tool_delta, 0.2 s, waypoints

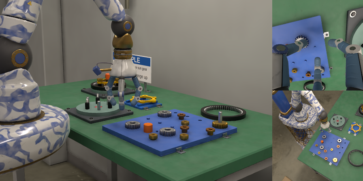R -44 317 1223, -1 100 0, 7 0 100, 57, tips 0 -36 147, 32 18 147, -31 18 147. Base. Camera 1223, 0 22 98, 100 0 0

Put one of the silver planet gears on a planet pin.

R465457526500499486501t500500500i501500500m499500500 B500500500
